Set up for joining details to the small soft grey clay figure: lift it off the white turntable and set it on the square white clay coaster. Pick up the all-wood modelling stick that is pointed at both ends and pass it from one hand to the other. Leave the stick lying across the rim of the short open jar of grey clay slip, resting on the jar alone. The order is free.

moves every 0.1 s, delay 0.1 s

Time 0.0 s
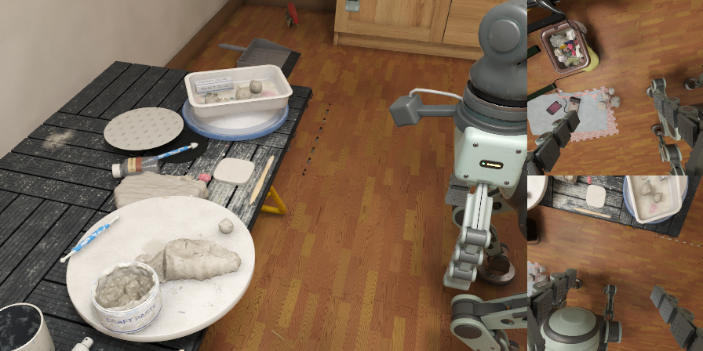C539 R545581477500600500529500596116e611531530 L555600346500600500528500596116e615549285

hold
R500502500 L500502500
R500507500e500508500 L500508500e500508500
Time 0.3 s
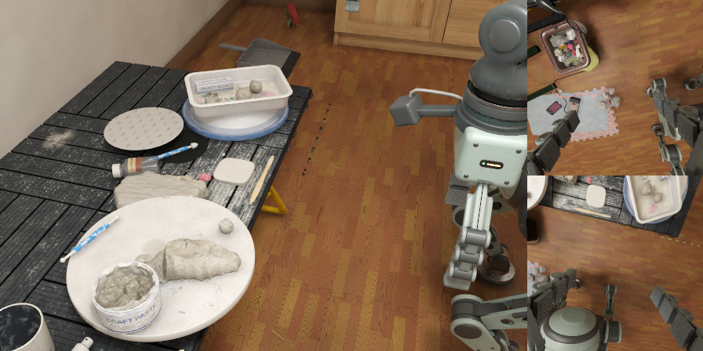C539 R545581477500600500529500596116e611531530 L555601346500600500528500596116e615549285

R500515500e500515500 L500515500e500516500
R500522500e500520500 L500521500e500520500
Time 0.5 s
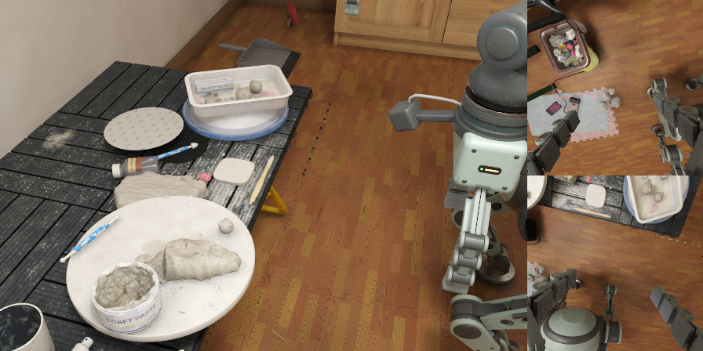C539 R545584477500600500529500596116e611535530 L555604346500600500528500596116e615553285

R500525500e501522500 L500525500e501521500
R500523500e500522500 L500524500e501521500
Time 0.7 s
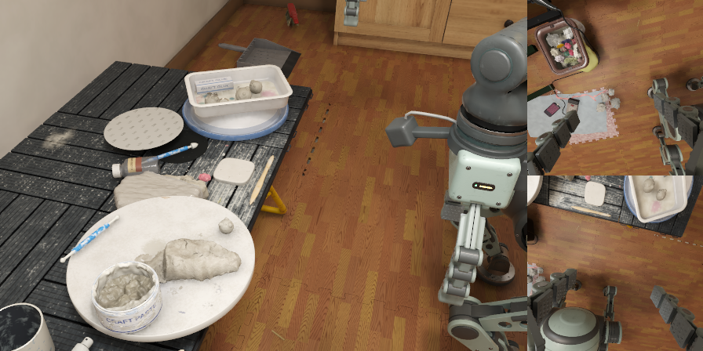C539 R545590477500600500529500596116e611539530 L555610346500600500528500596116e615558285

R500521500e500521500 L500521500e500521500
R500521500e500521500 L500520500e500521500
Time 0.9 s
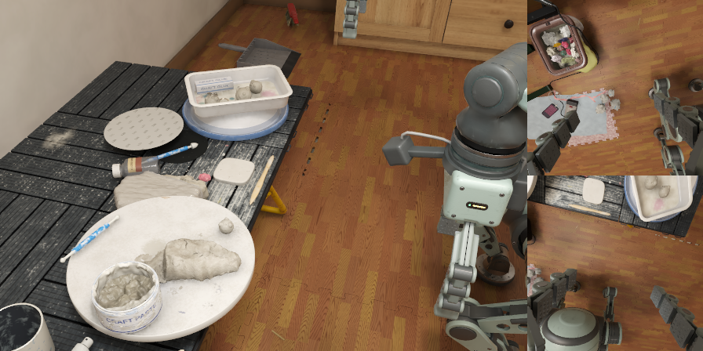C539 R545595477500600500529500596116e611544530 L555615346500600500528500596116e615562286

R500520500e500521500 L500520500e500521500
R500519500e500520500 L500520500e500520500
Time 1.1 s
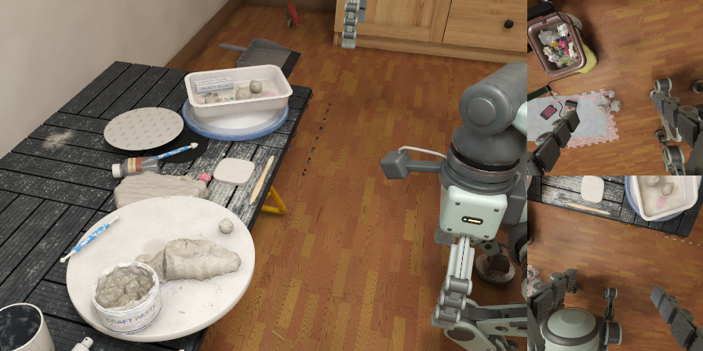C539 R545599477500600500529500596116e611549530 L555619346500600500528500596116e615567286

R500519500e500519500 L500519500e500520500
R500520500e500520500 L500519500e500520500
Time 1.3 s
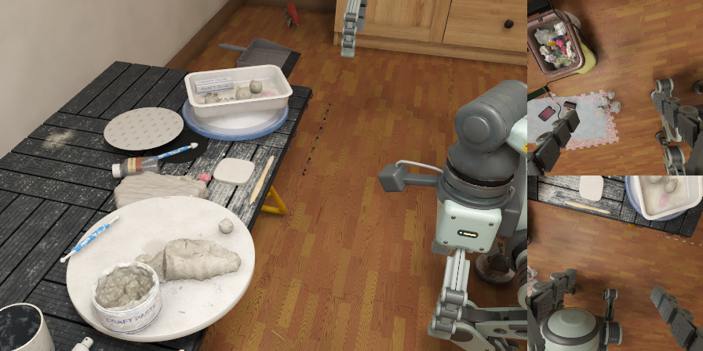C539 R545604477500600500529500596116e611553530 L555624345500600500528500596116e615572286

R500519500e500520500 L500518500e499519500
R500514500e499517500 L500514500e498518499
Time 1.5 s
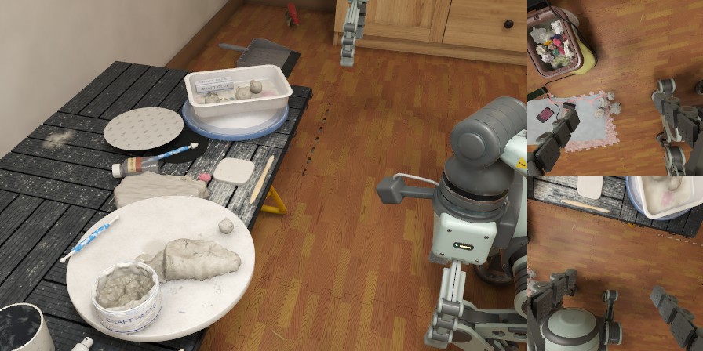C539 R545608477500600500529500596116e611558530 L555628346500600500528500596116e615576285

R500506500e499509500 L500507500
hold
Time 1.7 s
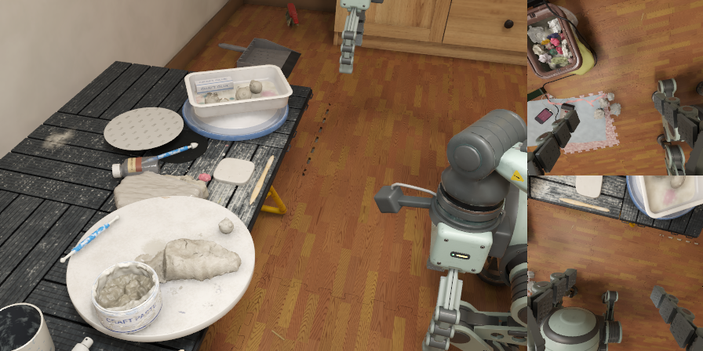C539 R545610477500600500529500596116e611560530 L555630346500600500528500596116e615579285

R500500500
hold
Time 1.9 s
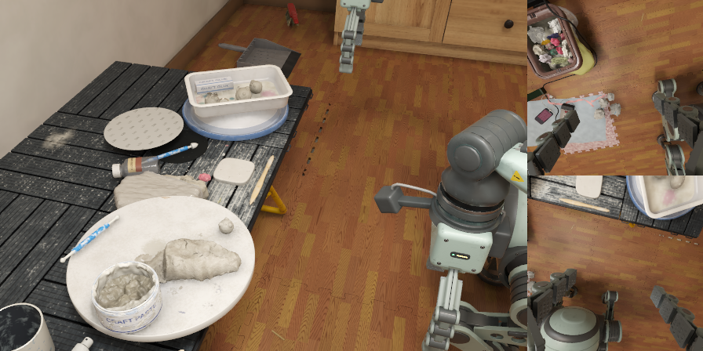C539 R545609477500600500529500596116e611560530 L555629346500600500528500596116e615579285

hold
L491499508500497502460
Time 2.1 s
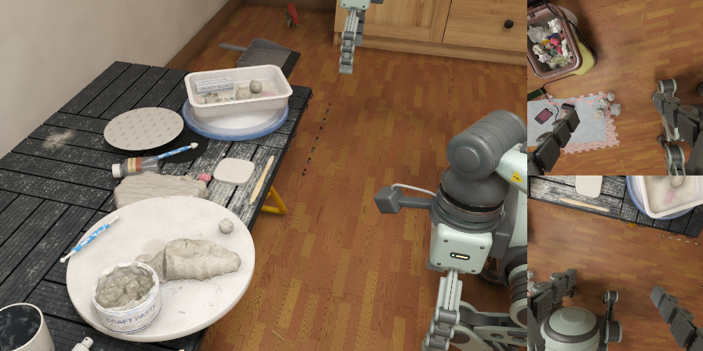C539 R545610477500600500529500596116e611560530 L555630346500600500527500596116e615579285

L480498517500494503460
L470496524499490505460e470522523
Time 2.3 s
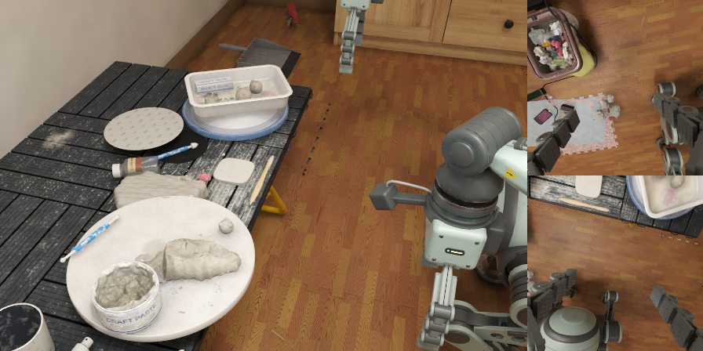C539 R545610477500600500529500596116e611560530 L551629349498600500524501597115e610582288

L463495530499488506460e463515526
L460494533499487507460e460510529
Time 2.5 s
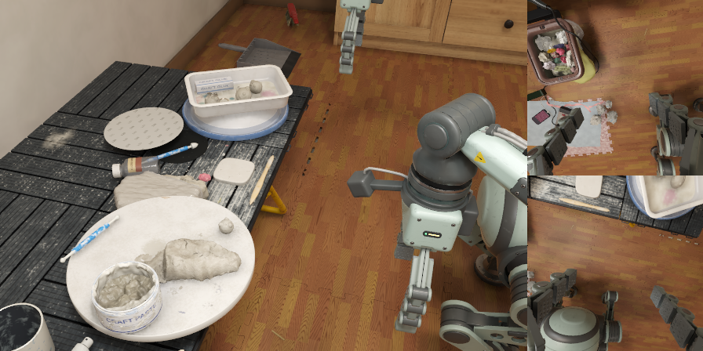C539 R545610477500600500529500596116e611560530 L543628356494600498515503599093e602586295

L459494533500487508460e462507530
L459495534500487508469e465508533
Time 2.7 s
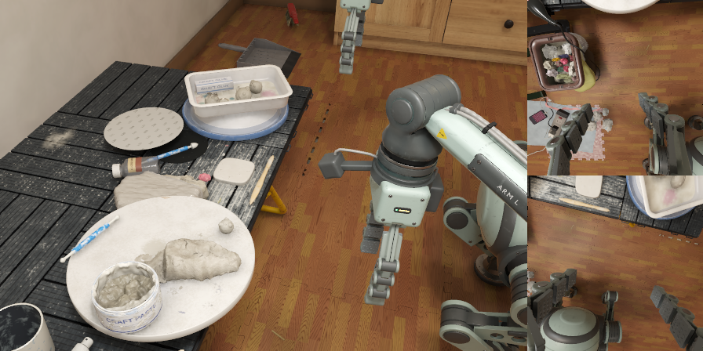C539 R545610477500600500529500596116e611560530 L534627363489599496504504600064e593588302

L459495534500487508500e465503534
L459494533500487508500e467502536
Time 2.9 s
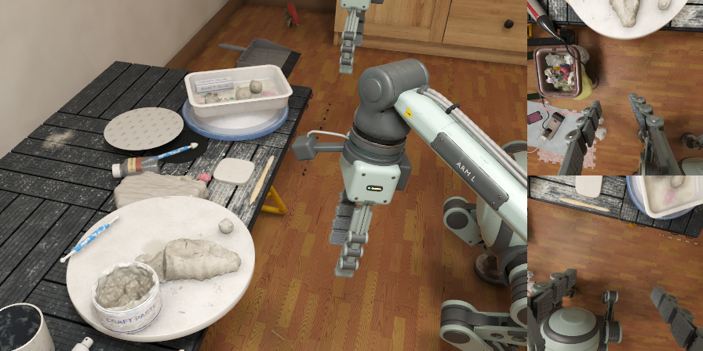C539 R545610477500600500529500596116e611560530 L525626371484599494494505600048e585589309

L459494533500487508500e471505539
L459495533500487508500
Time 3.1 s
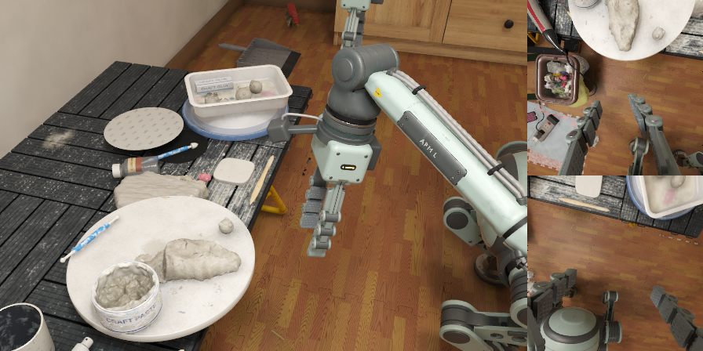C539 R545610477500600500529500596116e611560530 L516624378479597492484505599048e578590318

L459495533499487508500
L459495533499486508500
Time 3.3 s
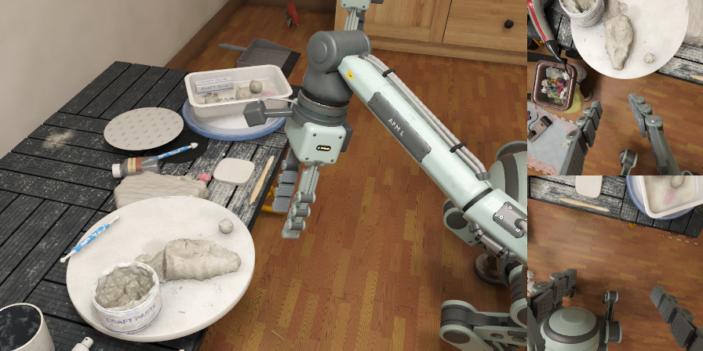C539 R545610477500600500529500596116e611560530 L507623385475596488474505596048e572590329

L460495533500486508500
L464498530500487508500
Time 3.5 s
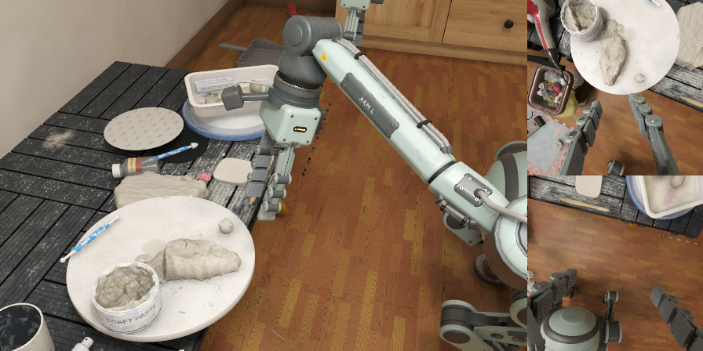C539 R545610477500600500529500596116e611560530 L498621393472595485463504593048e567589339

L470502525500488508500
L481512515500490507500
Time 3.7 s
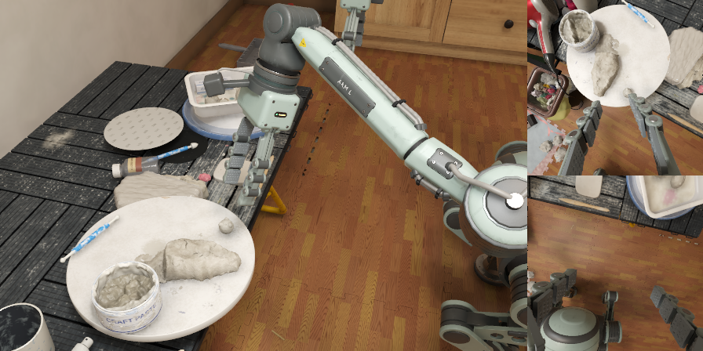C539 R545610477500600500529500596116e611560530 L491621398468593481454502589048e564588348

L491518507500493505500
L497515502500496503500
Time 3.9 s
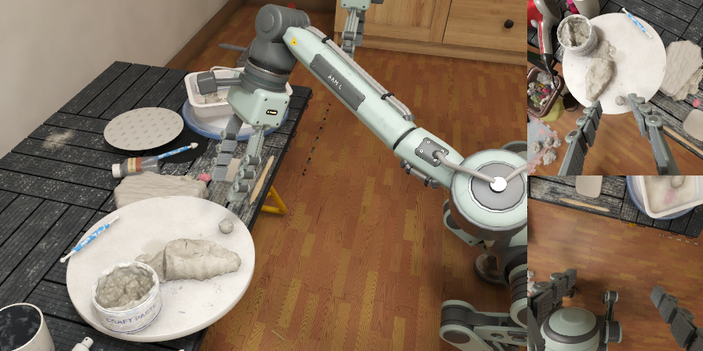C539 R545610477500600500529500596116e611560530 L489625400466592479449501586048e564589351

L499506500
hold
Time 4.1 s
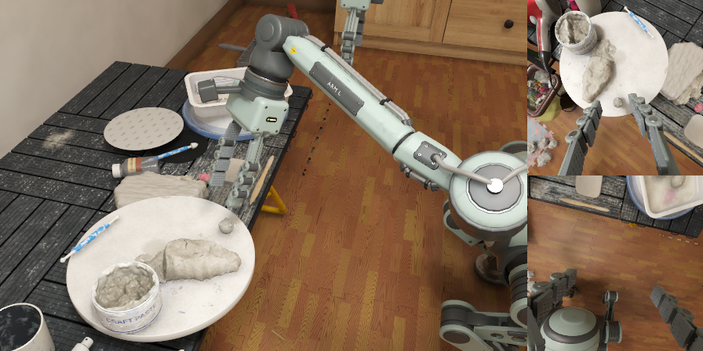C539 R545610477500600500529500596116e611560530 L488626400465591478448500585048e565590351

hold
L499511500501498500494
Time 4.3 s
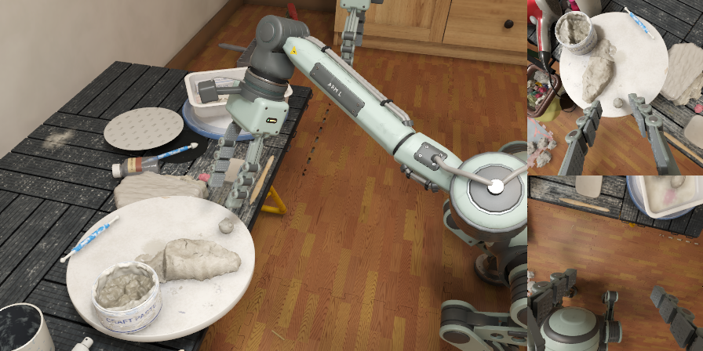C539 R545610477500600500529500596116e611560530 L488626400465591479448500585048e565590351

L498521500500496500500e502504503
L498527500500497500500
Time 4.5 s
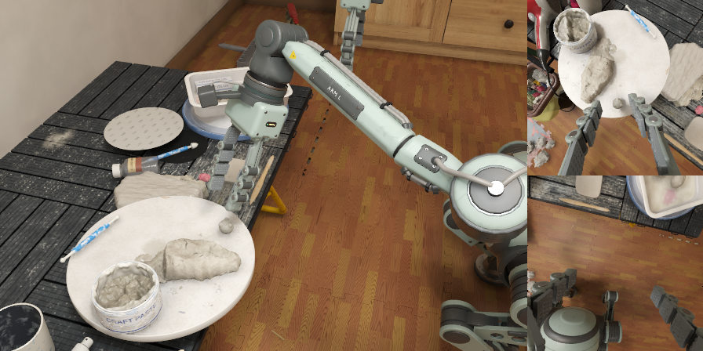C539 R545610477500600500529500596116e611560530 L488631400466591478446500584048e565591352

L499526500
L500524500
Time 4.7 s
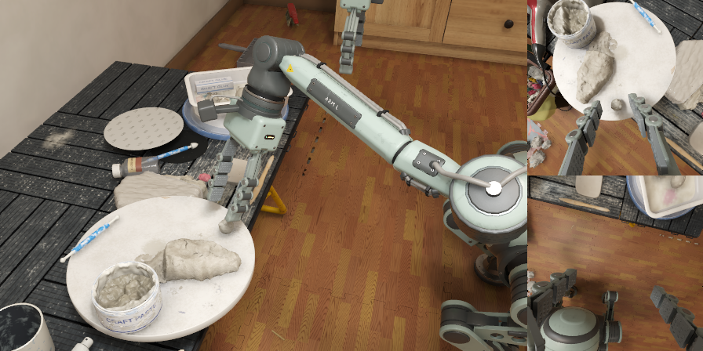C539 R545610477500600500529500596116e611560530 L488638400466591478445500583042e566593352

L500520500500500500500
L500516500
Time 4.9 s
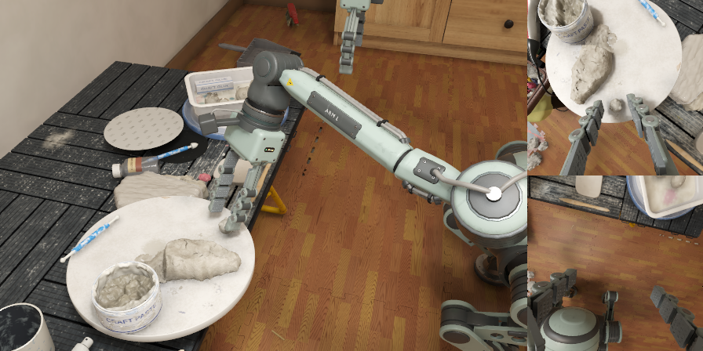C539 R545610477500600500529500596116e611560530 L488641400466591477445500583042e567595353

L500512500
L500506500
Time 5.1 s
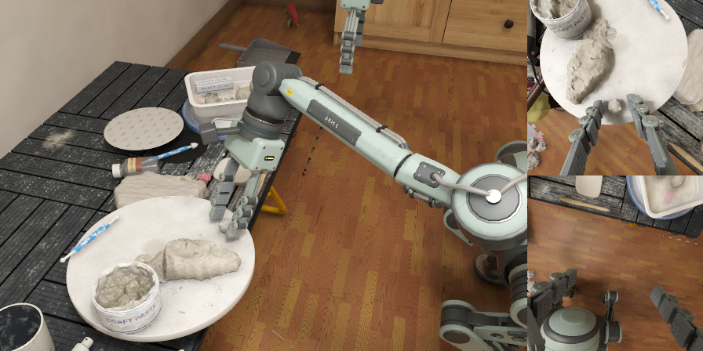C539 R545610477500600500529500596116e611560530 L488644400466591477445500583042e567595353

hold
hold
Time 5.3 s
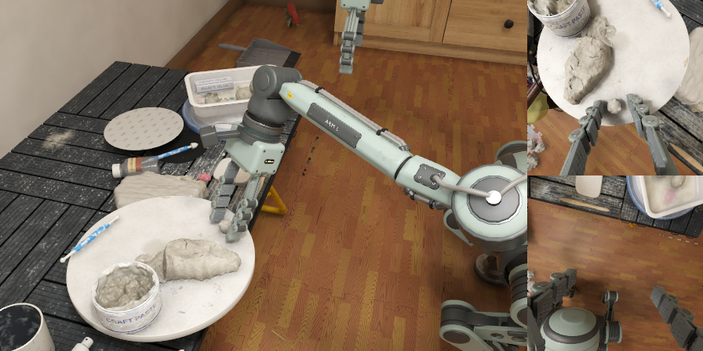C539 R545610477500600500529500596116e611560530 L488645400466591478445500583042e568596353

hold
L500500500500500500481
hold
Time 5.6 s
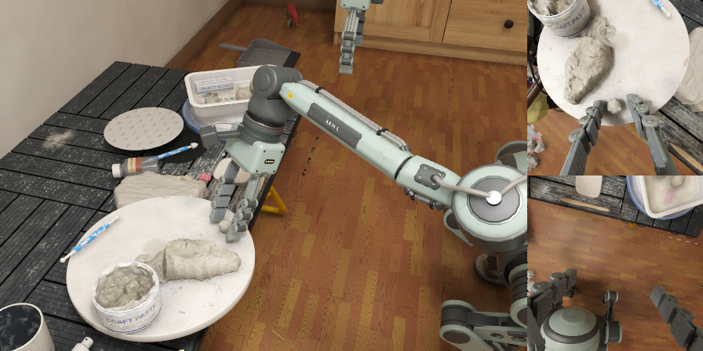C539 R545610477500600500529500596116e611560530 L488645400466591478445500583042e568596353

hold
hold
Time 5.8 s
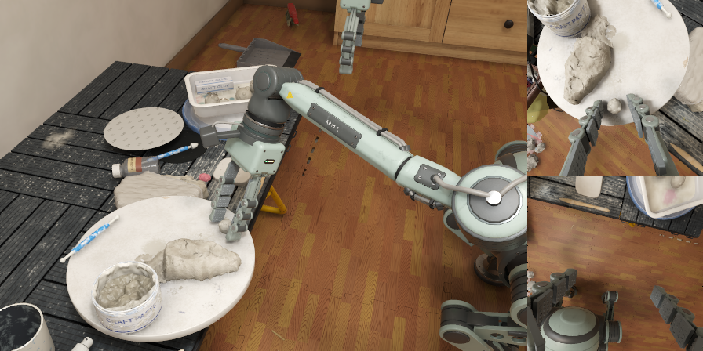C539 R545610477500600500529500596116e611560530 L488645400466591478445500583042e568596353

hold
hold
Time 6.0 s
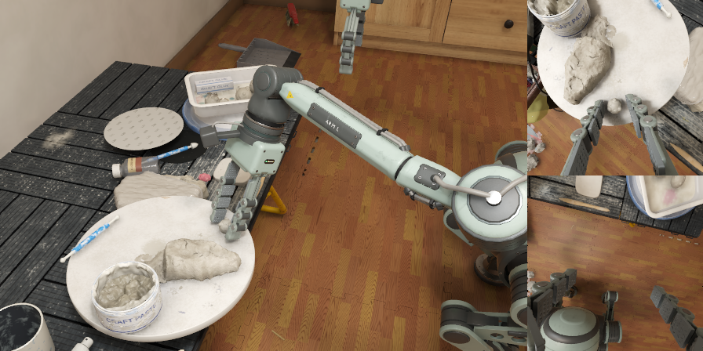C539 R545610477500600500529500596116e611560530 L488645400466591478445500583028e568596353

hold
hold
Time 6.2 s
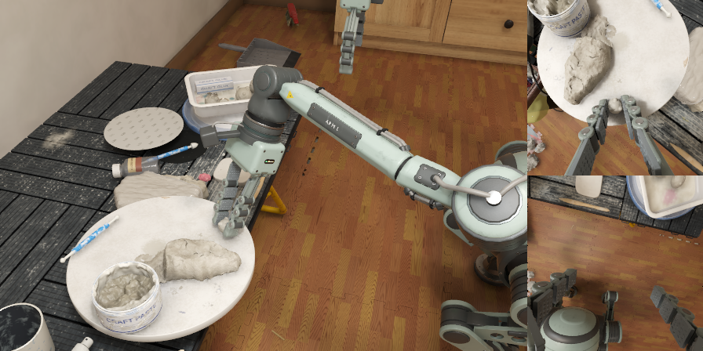C539 R545610477500600500529500596116e611560530 L488645400466591478445500583023e568596353

R500500500500500500460 L500489500
R500500500500500500460 L500479502
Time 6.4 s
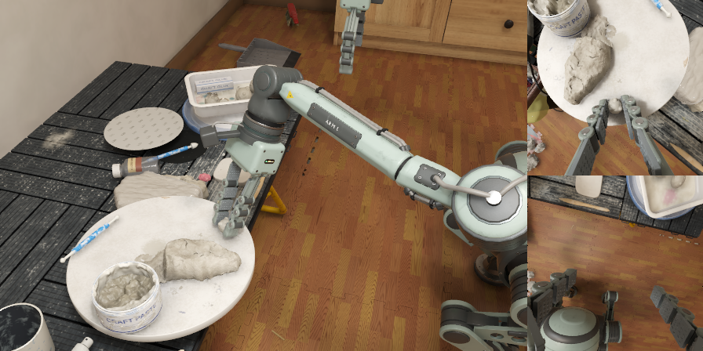C539 R545610477500600500529500596116e611560530 L488644400466591477445500583023e567595353

R500500500500500500460 L499477510500504500500
R500500500 L500483520500509500500
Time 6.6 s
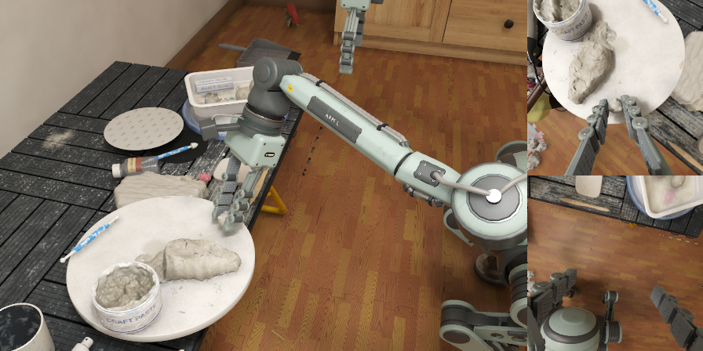C539 R545610477500600500529500596113e611560530 L488639401466591478445500584023e566594354

R500500500500500500460 L500492531500513500500
R500500500500500500460 L500499538500516500500e495494517
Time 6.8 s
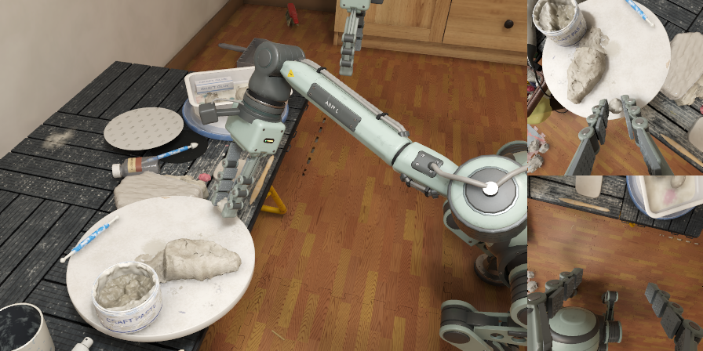C539 R545610477500600500529500596089e611560530 L488636406464591481452500588023e565593356

R500500500500500500460 L500502541500517500500
R500500500500500500461 L500502541500517500500
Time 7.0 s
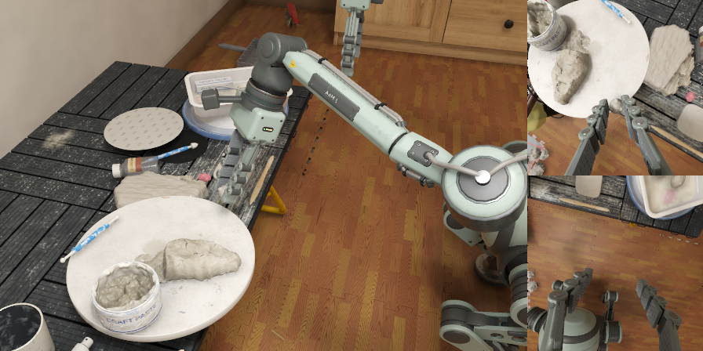C539 R545610477500600500529500596076e611560530 L487636415462591485464500593023e565591361

L501503541500517500500
L501502541500517500500
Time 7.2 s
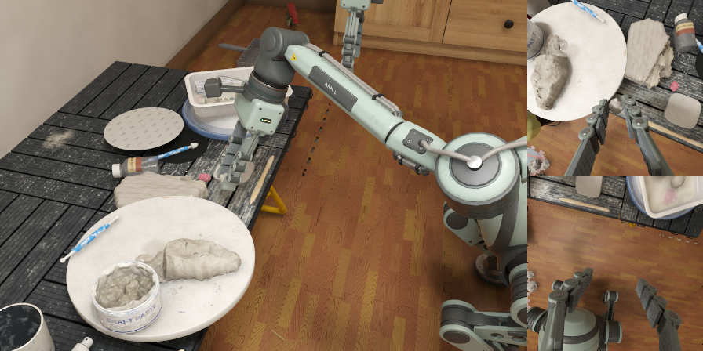C539 R545610477500600500529500596068e611560530 L488636425461591490477500597023e564591366

L500502541501517500500
L500502540501518500500
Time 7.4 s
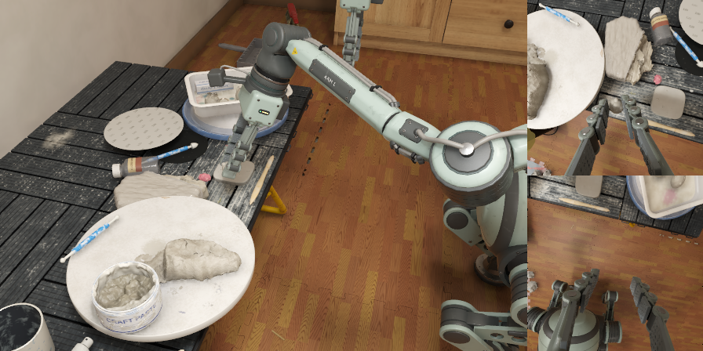C539 R545610477500600500529500596042e611560530 L488637434460591495490501599023e564590371

L501504535500518500500
L501506531500517501500
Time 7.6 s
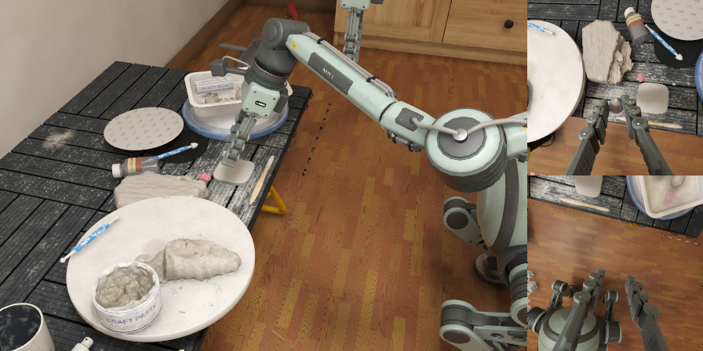C539 R545610477500600500529500596037e611560530 L488638442460592501503500600023e564589375

L500511529501517501500
L500517529501516500500
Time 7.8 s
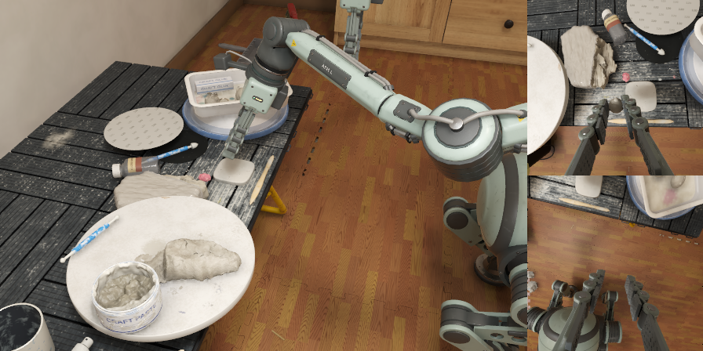C539 R545610477500600500529500596037e611560530 L488639449460591506516501599023e564589379

L500524525500516500500
L500527520500515500500
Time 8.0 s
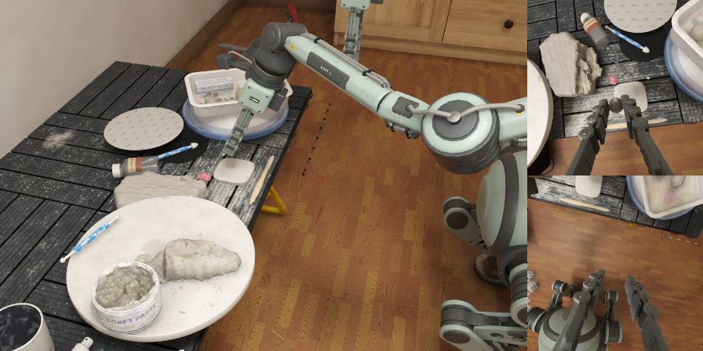C539 R545610477500600500529500596037e611560530 L488644455461592511529500596023e566589383

L501524513501512500500
L501516508501509500500
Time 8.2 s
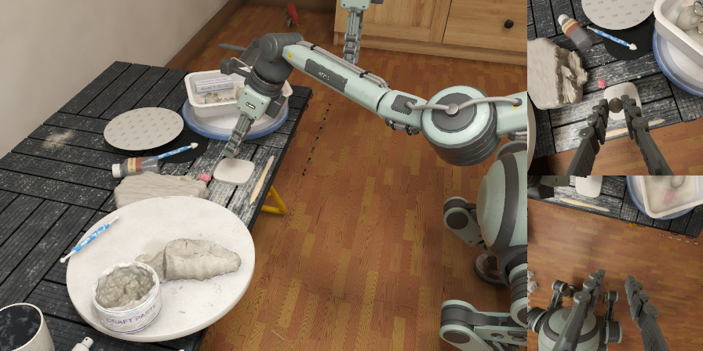C539 R545610477500600500529500596037e611560530 L488650459463592515539500592023e567589386

L500508503
hold
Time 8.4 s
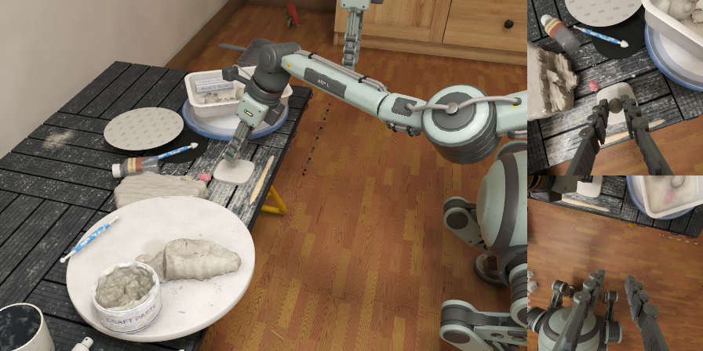C539 R545610477500600500529500596037e611560530 L488653460464592518544500590023e567590387

L500500500
hold
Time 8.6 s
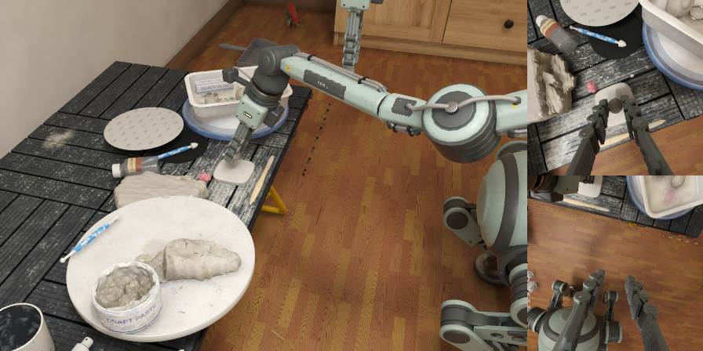C539 R545610477500600500529500596037e611560530 L488653461464592518544500590023e567590387

L500502500
L500507500
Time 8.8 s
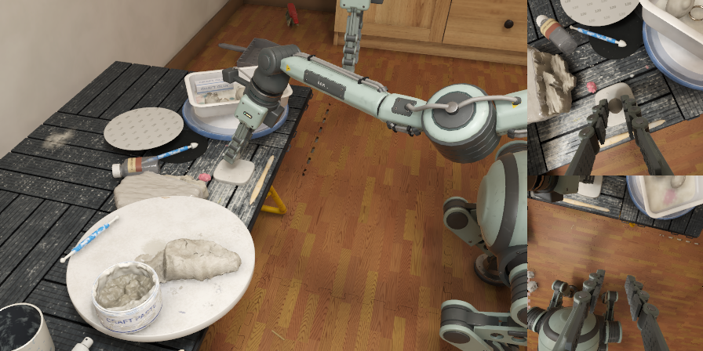C539 R545610477500600500529500596037e611560530 L488653461464592518544500590023e567590387

L500512500
L500513500
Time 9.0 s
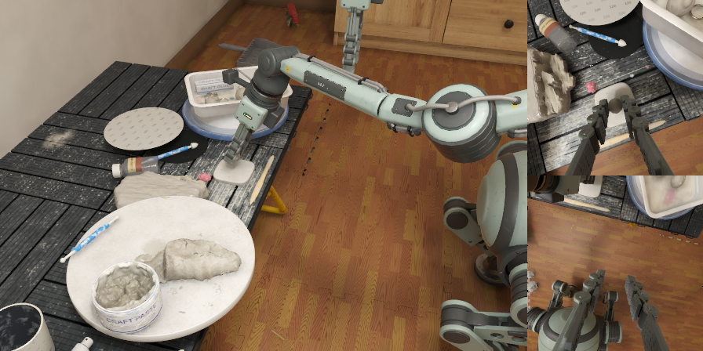C539 R545610477500600500529500596037e611560530 L488655461464592518544500590023e568590388

L500511500
L500509500
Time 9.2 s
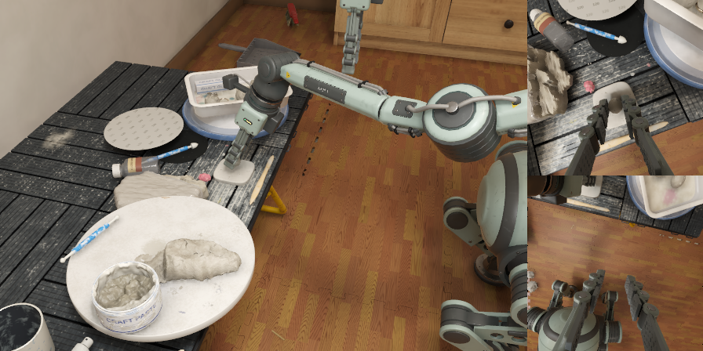C539 R545610477500600500529500596037e611560530 L488658461464592518544500590023e568591389

L501506500
hold
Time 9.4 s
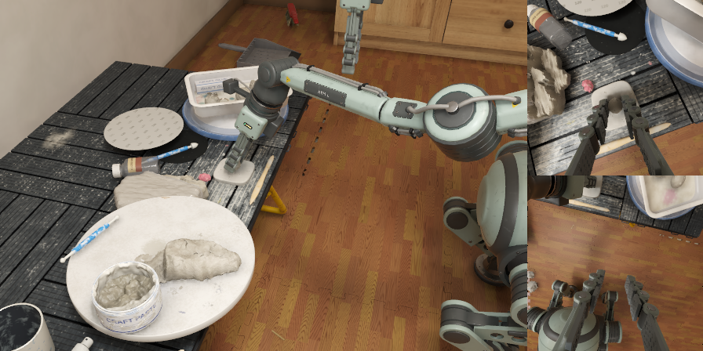C539 R545610477500600500529500596037e611560530 L488660461464592518544500590023e569591389

L500501500
hold
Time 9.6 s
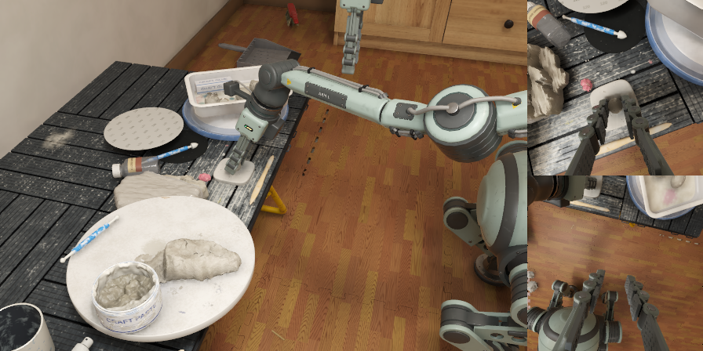C539 R545610477500600500529500596037e611560530 L488660461464592518544500590023e569591389

hold
L500500500500500500514
hold
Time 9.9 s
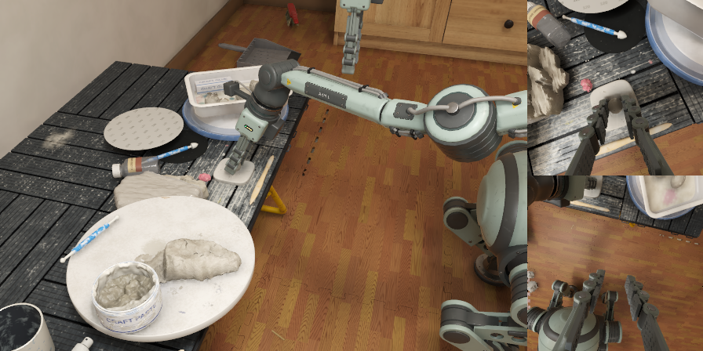C539 R545610477500600500529500596037e611560530 L488660461464592518544500590023e569591389

hold
hold
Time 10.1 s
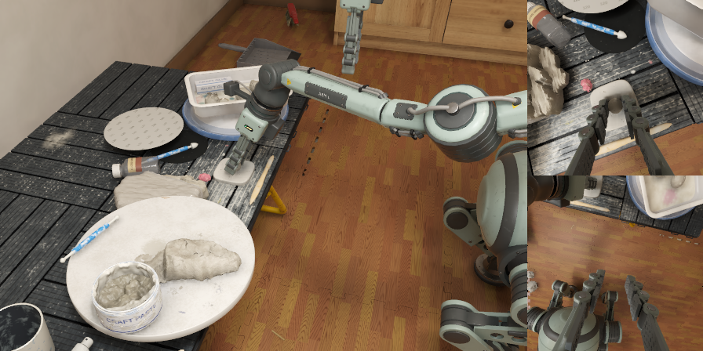C539 R545610477500600500529500596037e611560530 L488660461464592518544500590037e569591389

hold
hold
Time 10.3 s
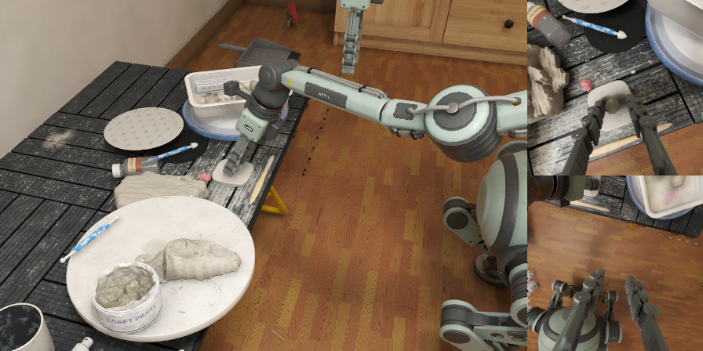C539 R545610477500600500529500596037e611560530 L488660461464592518544500590037e569591389

R500500500500499500500 L500498500
R498501501499496501500 L501489499500500501500e496499489
R496503502499493503500 L502478498500499503500e493499482
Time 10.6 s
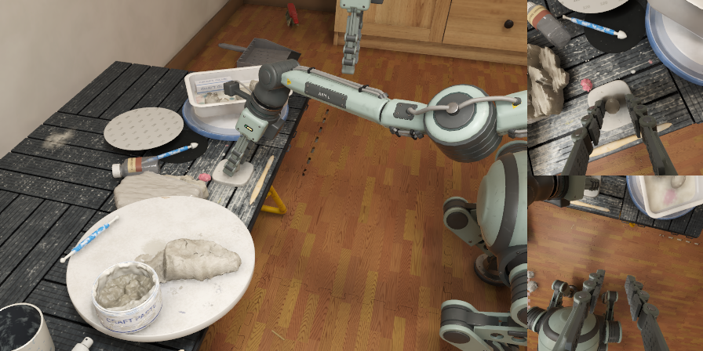C539 R545610477500600500527500596037e612560530 L488659461464591518544500590037e568591387

R495504502499489504500 L505469496501498503500
R493505502498485505500 L509465493501497504500
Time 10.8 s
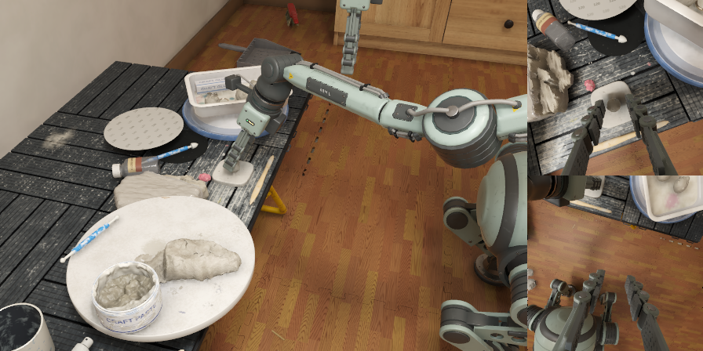C539 R544611478497600499521502598037e612561531 L489653460461590518543501590037e566591382

R492506503498484505500 L515471486501494506500
R492506503498484505500 L521479480502492509500
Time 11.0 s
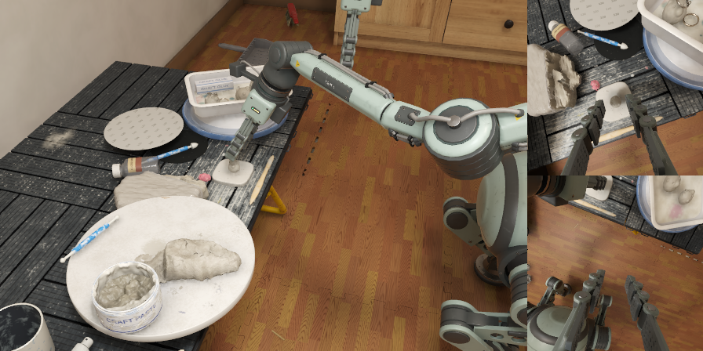C539 R542612478494600497509504600037e614562532 L491645458457589517540502591037e566593375

R491507502498484505500 L527483474502491511500
R491507501498484506500 L531484471502490512500
